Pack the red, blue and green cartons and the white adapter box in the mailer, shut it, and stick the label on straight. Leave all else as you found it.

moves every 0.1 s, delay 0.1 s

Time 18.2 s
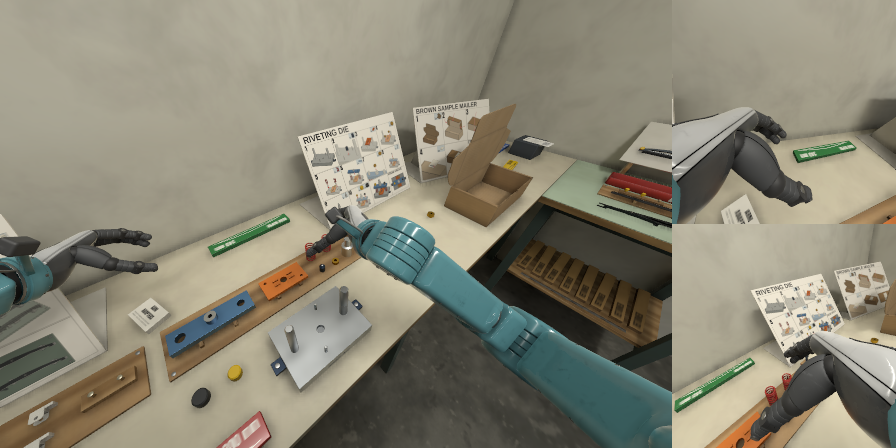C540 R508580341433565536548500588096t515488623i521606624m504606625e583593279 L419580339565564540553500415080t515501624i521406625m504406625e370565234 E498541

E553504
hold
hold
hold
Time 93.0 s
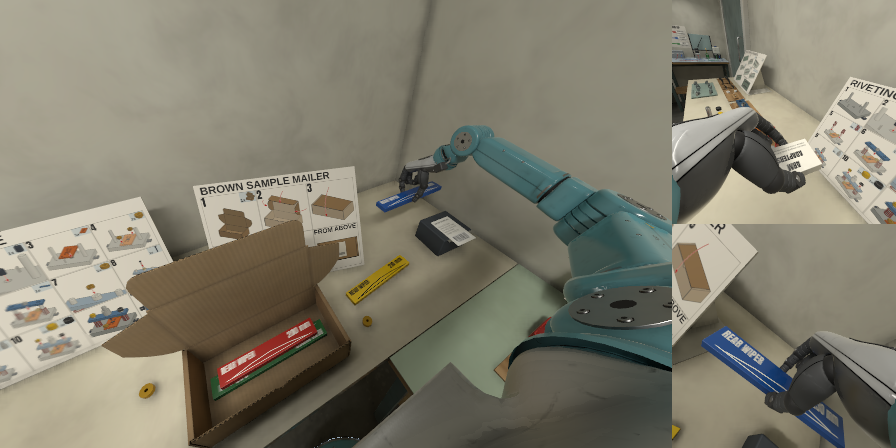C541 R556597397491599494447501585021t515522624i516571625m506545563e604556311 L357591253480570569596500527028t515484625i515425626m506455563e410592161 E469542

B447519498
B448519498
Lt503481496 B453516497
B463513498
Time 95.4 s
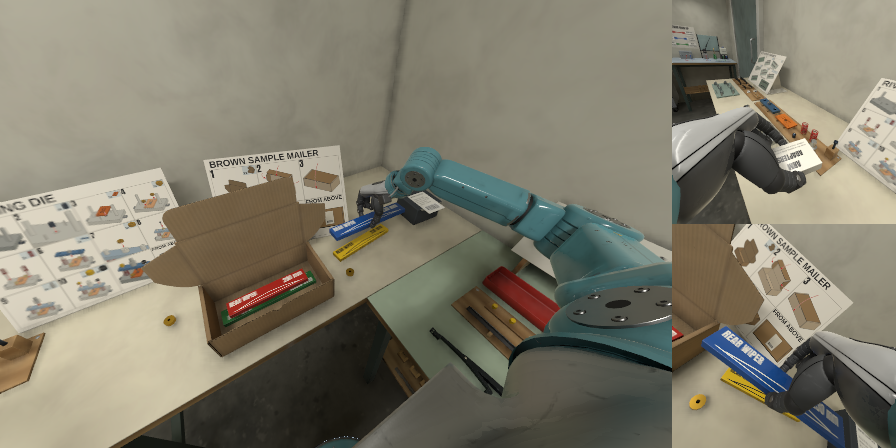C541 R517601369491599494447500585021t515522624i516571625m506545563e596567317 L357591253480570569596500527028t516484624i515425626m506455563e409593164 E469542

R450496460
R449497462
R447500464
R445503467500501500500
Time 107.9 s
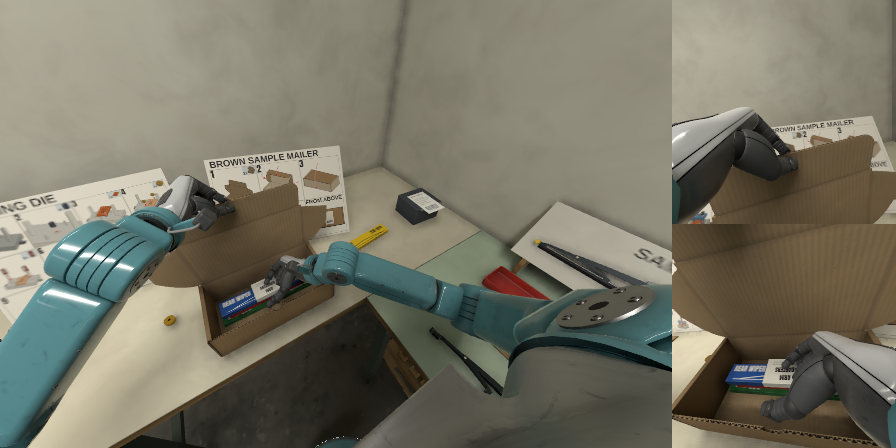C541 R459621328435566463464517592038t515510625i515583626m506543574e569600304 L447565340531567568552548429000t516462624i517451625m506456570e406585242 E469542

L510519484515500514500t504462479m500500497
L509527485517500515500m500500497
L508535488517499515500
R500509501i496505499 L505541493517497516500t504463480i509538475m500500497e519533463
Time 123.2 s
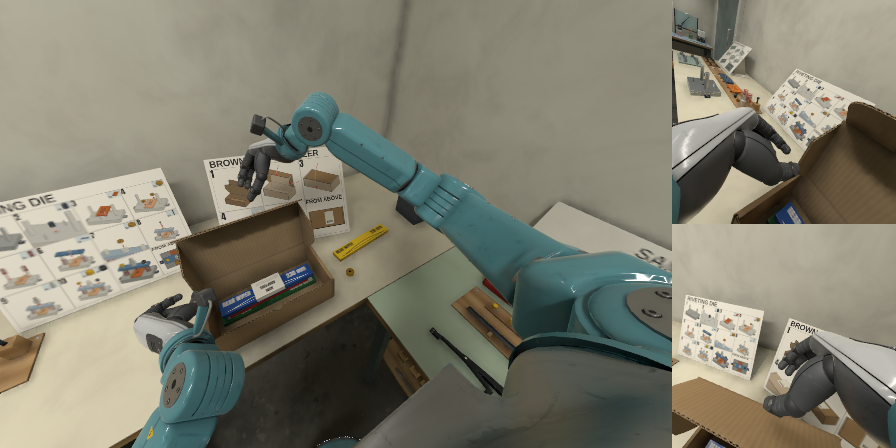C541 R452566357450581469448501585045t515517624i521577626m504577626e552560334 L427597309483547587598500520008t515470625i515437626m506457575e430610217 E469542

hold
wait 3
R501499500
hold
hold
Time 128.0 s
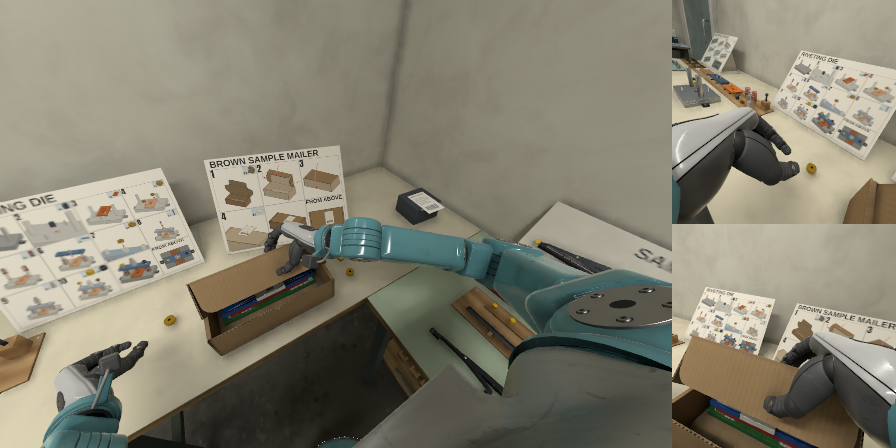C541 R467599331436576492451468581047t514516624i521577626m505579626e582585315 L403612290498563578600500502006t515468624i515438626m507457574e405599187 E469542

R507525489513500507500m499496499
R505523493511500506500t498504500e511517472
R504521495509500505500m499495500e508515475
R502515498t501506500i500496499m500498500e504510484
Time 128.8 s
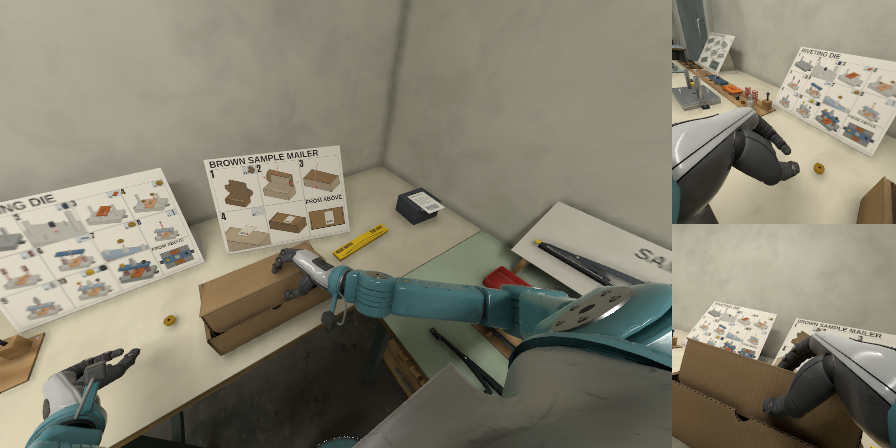C541 R470609327428569505456449574048t514515624i521574625m505581625e588594300 L402612289499564577600500501006t515468624i515438626m507457574e404598185 E469542

hold
hold
Ri500497500 L499501501
hold
L500501501
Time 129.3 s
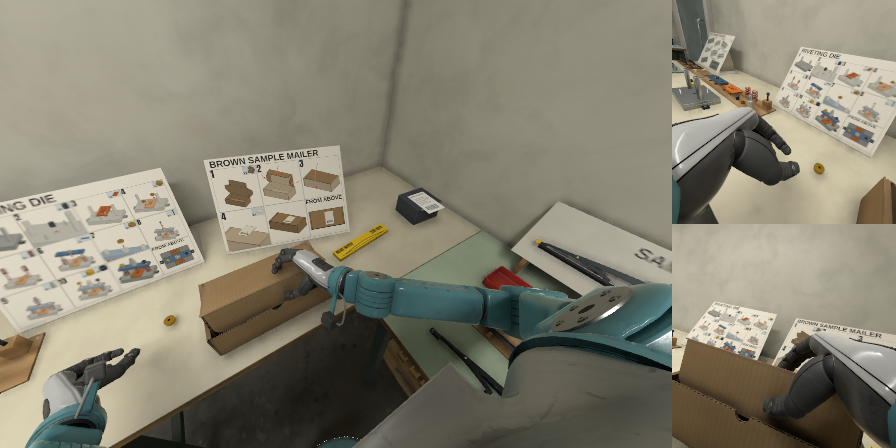C541 R469609327428569505456449574048t514514624i521574625m505581625e587594300 L401612289499564577600500501006t515468624i515438626m507457574e404598186 E469542

L500501501
hold
hold
R497502494495500496500t500504500i500498500m500498500
R494501487491500494500t500501500i500500501m500499500
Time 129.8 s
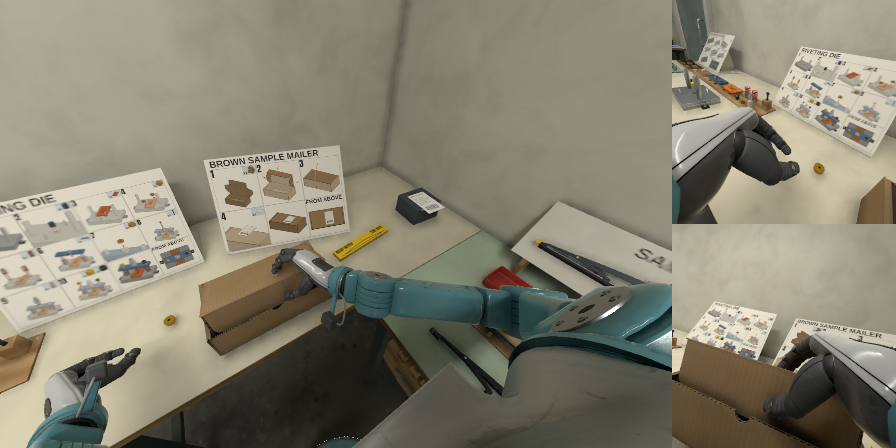C541 R469609327428570505456449574048t514515624i521574625m505581625e587594301 L402612289499564577600500501006t515468624i515438626m507457574e404598186 E469542

R494502486487500492500t500499500i500501500m500501500
R496505490485500491500t500496500i500502500m500501500e489491519
R499508494484500490500t500495500i500503500m500501500
R501511497485500491500i500503500
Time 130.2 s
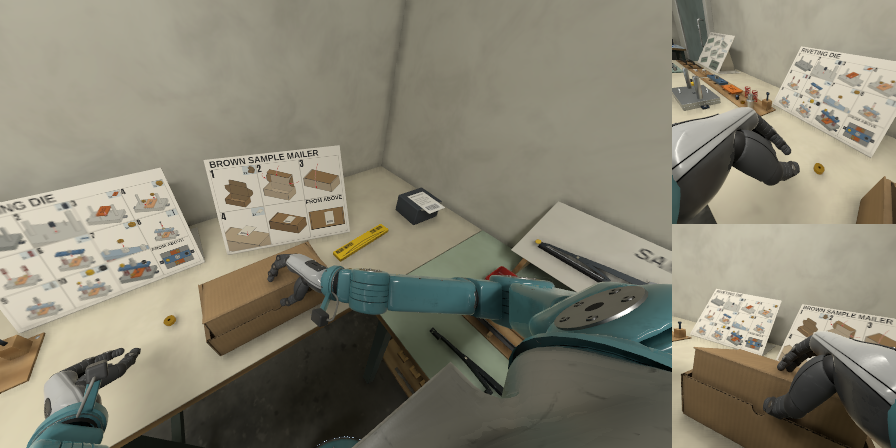C541 R468610321437577491451469582051t514514624i521575626m505585625e583591308 L402612289499564577600500501006t515468624i515438626m507457574e404598186 E469542

R501514498487499492500
R501514499490499494500
R500509500494500496500m500497500
R500504500
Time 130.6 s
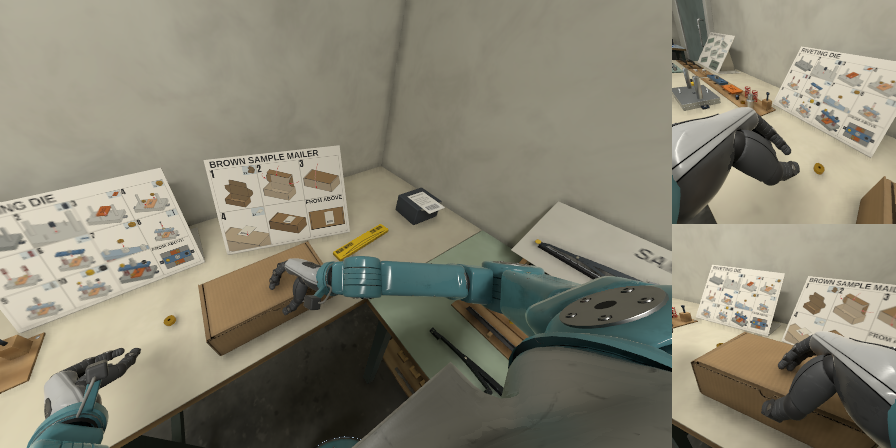C541 R469616320445580478449489585056t514511624i521577626m505586625e581589311 L402613289499564577600500501006t515468624i515438626m507457574e404598186 E469542

hold
R500501500500500500500m499497500
R500499500t501503500i500498500
R502489500t501505500m499492500
R507478503501501500500t501505500m499490500
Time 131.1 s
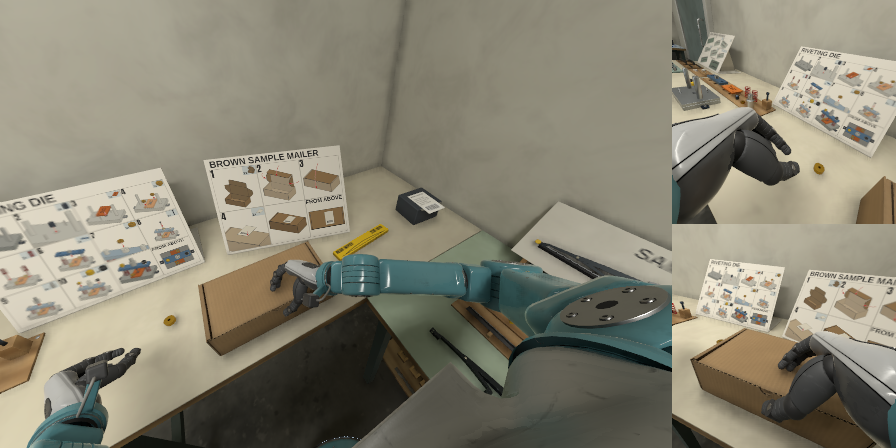C541 R469614320446581477449490585052t514513624i521576626m505583625e581589311 L402613289499564577600500501006t515468624i515438626m507457574e404598185 E469542

R524479512503502502500t501505500m500495500
R542488520505503503500t501500500i500499500m500501500
R552496525507504504500t501507499i500495499m500499500e556461488
R554500527509504505500t500501500i500500499e553456484
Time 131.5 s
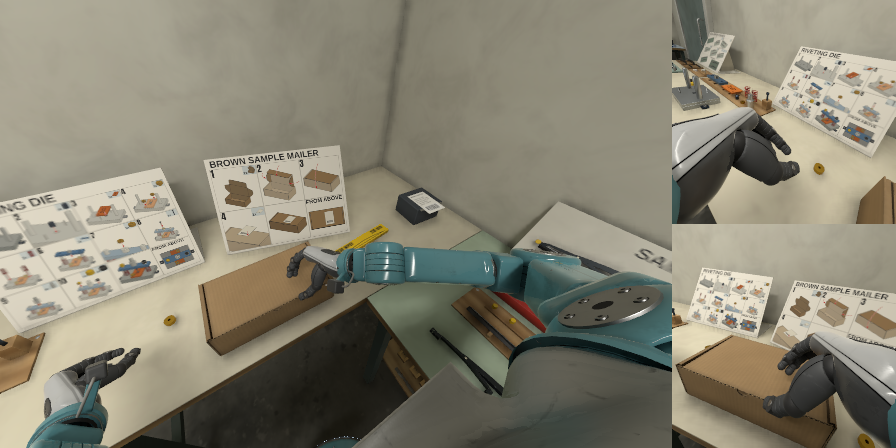C541 R484608328442580485453482587045t515517624i521574625m504579625e597577310 L401613289499564577600500501006t515468624i515438626m507457574e404598185 E469542

R553503529510504505500t500505500i500497500e546456481
R551505528510504504500t500499500i500503500m500498500e536460481
R544506525509504502500t500499500e525467485
R537505521508504501500i500502500e517475488
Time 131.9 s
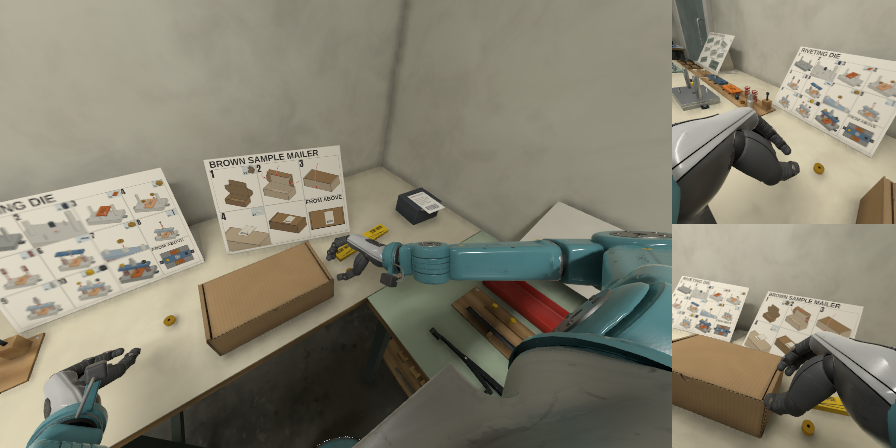C541 R505610340437578500460467585041t515519624i521574625m504575625e613560302 L401612289499564577600500501006t515468624i515438626m507457574e404598185 E469542

R533505520507504501500
R534505521507503501500
R537505523508503501500
R540504525509504500500
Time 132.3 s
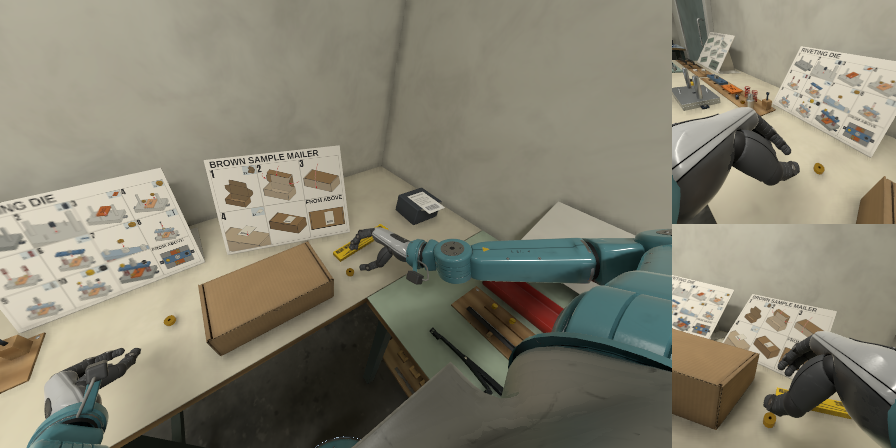C541 R519612349436576511464458583042t515518624i521575625m504575625e618558294 L402613289499564577600500501006t515468624i515438626m507457574e404598185 E469542

R546504529510505499500
R550503532511506499500
R552503532511506498500
R551502532511506497500
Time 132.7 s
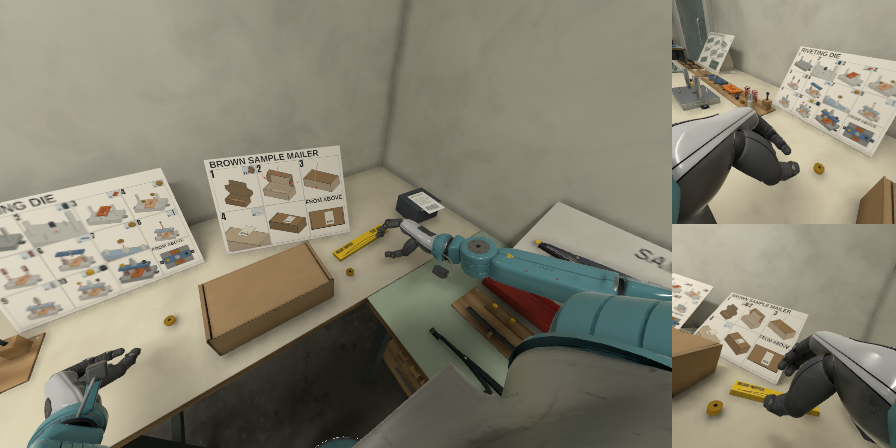C541 R540613363438574527469446578042t515518624i521575625m504575625e619571277 L402613289499564577600500501006t515468624i515438626m507457574e404598185 E469542

R551501533511506496500
R551500533511506496500e485528491
R550498533510506495500e484525499
R550497533510506495500e485519506
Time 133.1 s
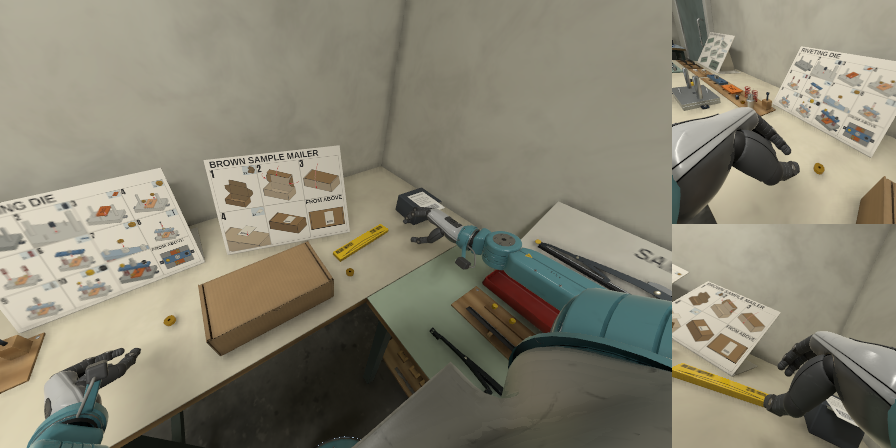C541 R562613377446572543471436571042t515518624i521575625m504575625e613582273 L402613289499564577600500501006t515468624i515438626m507457574e404598185 E469542

R550497533510506494500e487513513
R549498533510506493500
R547498534509507492500
R542498533508507492500
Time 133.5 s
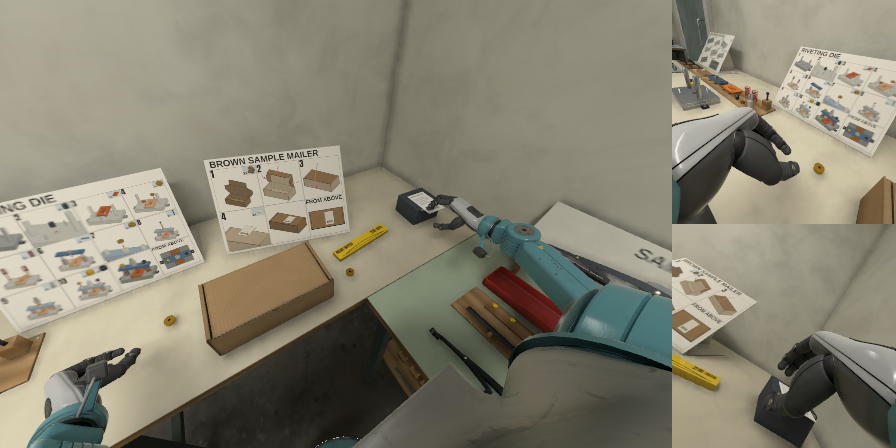C541 R583611392456569557471429564042t515518624i521575625m504575625e608587281 L402613289499564577600500501006t515468624i515438626m507457574e404598185 E469542

R531501528507506493500
R519504521505504494500
R509504512
hold
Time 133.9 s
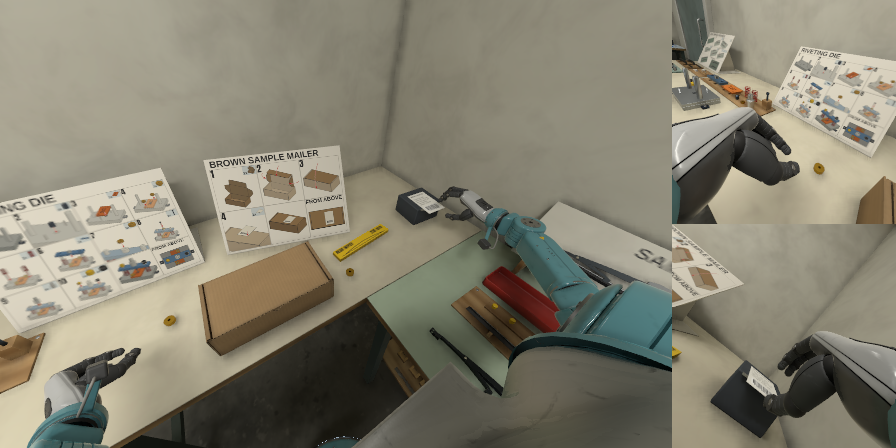C541 R593612401465568565468427560042t515518624i521575625m504575625e604587289 L402613289499564577600500501006t515468624i515438626m507457574e404598185 E469542

hold
hold
hold
R497505505500501500500t500503500i500497500m500497500
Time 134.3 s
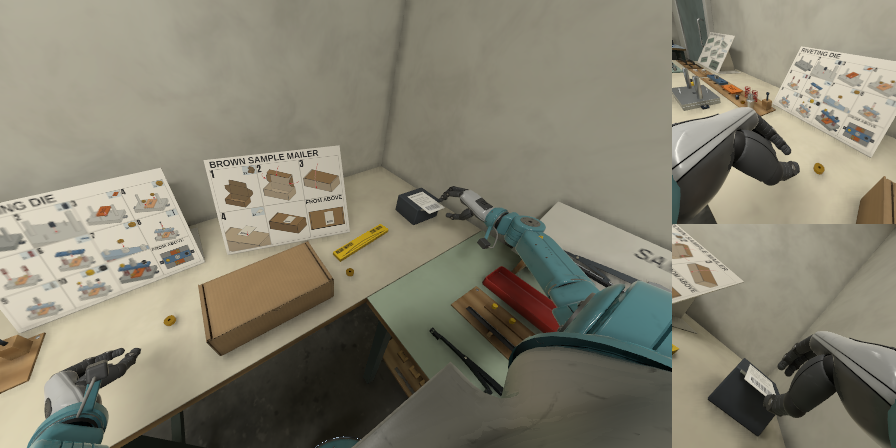C541 R593612402466568565468427560042t515518624i521575625m504575625e604587289 L402613289499564577600500501006t515468624i515438626m507457574e404598185 E469542

R494511511t500505500i500496500m500496500
R493514514i500496500m500496500
R493514514500500499500t500504500i500496500m500496500
R494513512t500503500i500496500m500496500
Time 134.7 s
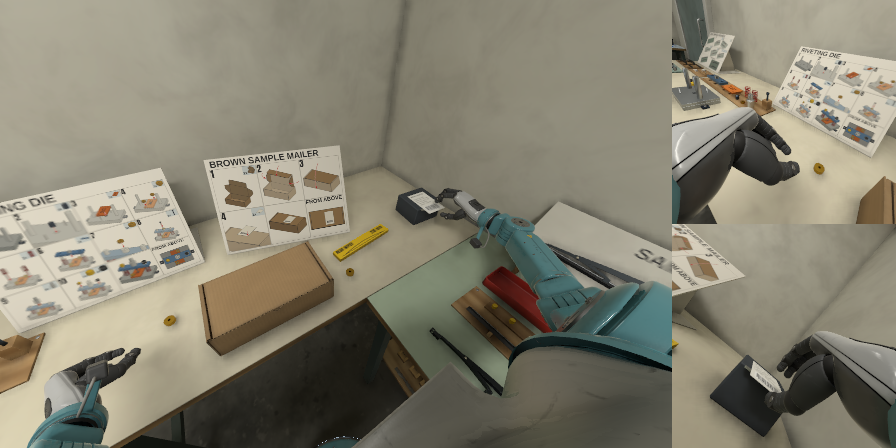C541 R590618407466568565469427560033t515523624i521571625m504571625e599588295 L402613289499564577600500501006t515468624i515438626m507457574e404598185 E469542

R494510510t500503500i500496500m500496500
R496506506t500503500i500496500m500496500
Rt500504500i500496500m500496500
Ri500496500m500496500
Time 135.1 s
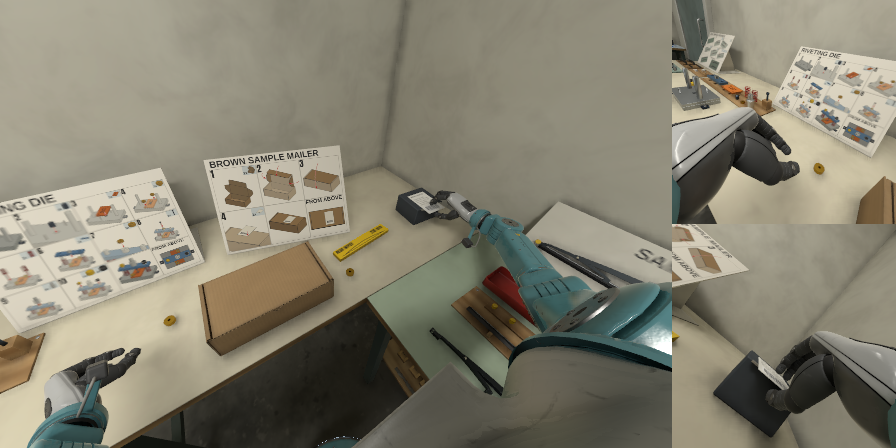C541 R588620410467568565468427560024t516526624i521566625m504566625e596588299 L402613289499564577600500501006t515468624i515438626m507457574e404598185 E469542

Rt500504500i500496500m500496500
Rt500504500i500496500m500496500
Rt499504500i500496500m500496500
Rt499504500i500495500m500496500
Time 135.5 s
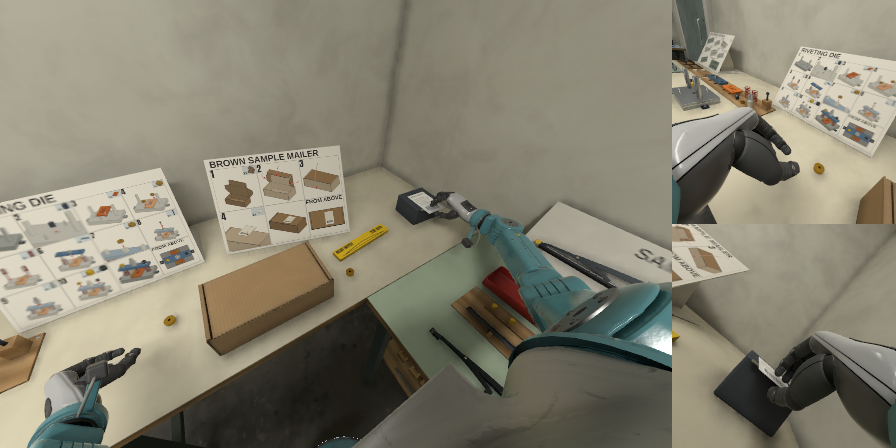C541 R588620409467568565468427561015t516531624i521561625m504561625e596588299 L402613289499564577600500501006t515468624i515438626m507457574e404598185 E469542

Rt500504500i500495500m500496500
Rt500504500i500495500m500496500
Rt500504500i500495500m500496500
Rt500504500m500496500
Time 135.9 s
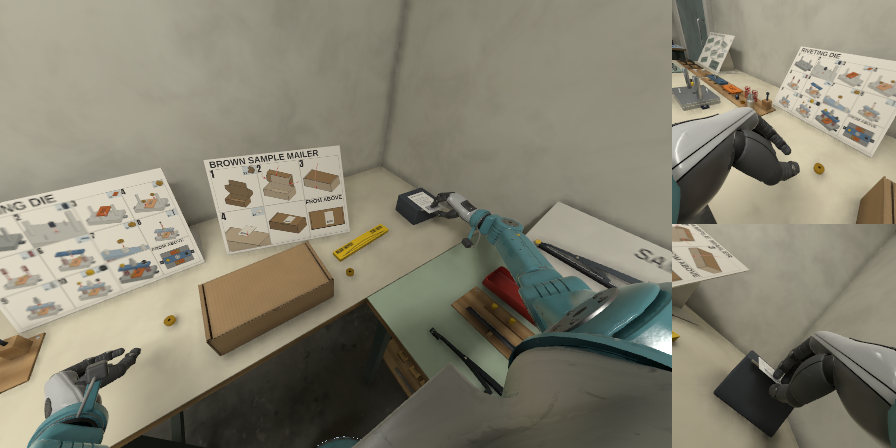C541 R588620409467568565468427560007t515534625i521556626m504557625e596588299 L402613289499564577600500501006t515468624i515438626m507457574e404598185 E469542

R500499501t500505500i500500499m500501500
R500493502t500505499i500496499m500498499
R499484503t501508497i500495498
R498475505i500494498m500497499
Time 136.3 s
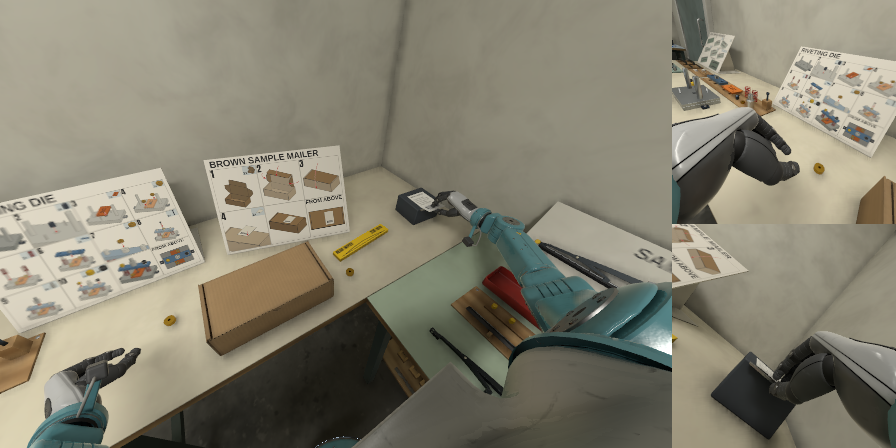C541 R588617410467568565468427560000t516539624i521553625m504555625e598587299 L402613289499564577600500501006t515468624i515438626m507457574e404598185 E469542

R497471506t500507497i499494498m500497499
R496467507t500507498m500497499
R496465507t500507498i499494498m500497499e511487501
R496466506t501508498
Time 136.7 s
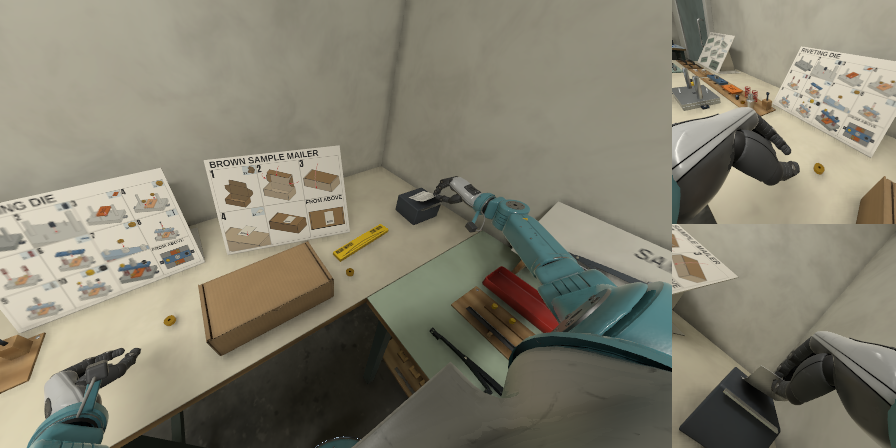C541 R587604413467568565468427561000t515540623i520551625m504553625e603582299 L402613289499564577600500501006t515468624i515438626m507457574e404598185 E469542

R498470505t501509497i500493497m500497499
R499482502
hold
R500500500t501509497
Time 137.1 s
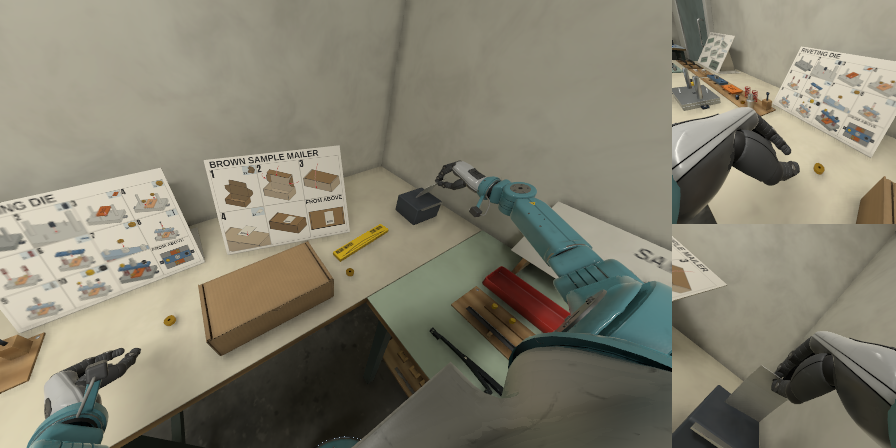C541 R586595414467569565468427561000t515541623i521551625m504553625e606578299 L402613289499564577600500501006t515468624i515438626m507457574e404598185 E469542

hold
R498499499 L502500501500501499500t500502500i500498499
R491494496 L509498510500504497500t500508500i500492499
R481488492 L518495522500508495500t500507500
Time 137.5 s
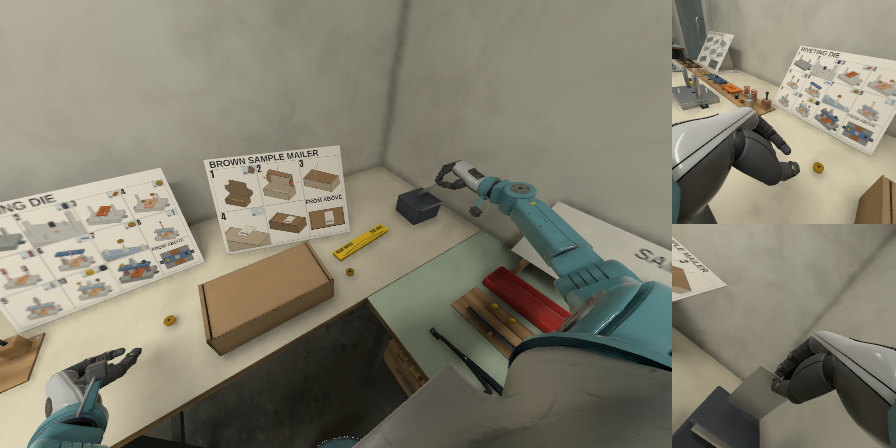C541 R585594413467568565468427561000t515541623i521551625m504553625e607577298 L403612291502564577600498499009t515470624i516436625m507457574e404598187 E469542

R465489486 L527494533499512492500
R452492479501500500500m500496498 L534493540497516490500t500502500e500504540
R446495475501499501500 L538491545496517489500e499500547
R445495473 L539491546496518489500e502498550
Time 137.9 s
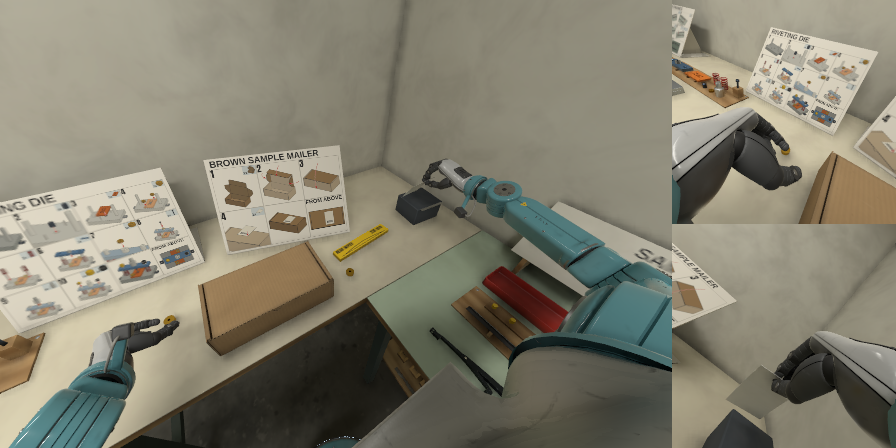C541 R567591405467568565468427560000t515541623i521551625m504553625e614571293 L418609307526565572597485479017t515475624i516430625m507457574e405600203 E469542

R445495472501499501500 L538491545495518490500e505496550
R444496470501499501500 L536492542495516491500e506493549
R445496469501499501500 L530493535495513493500
R447497468 L522495526496510495500
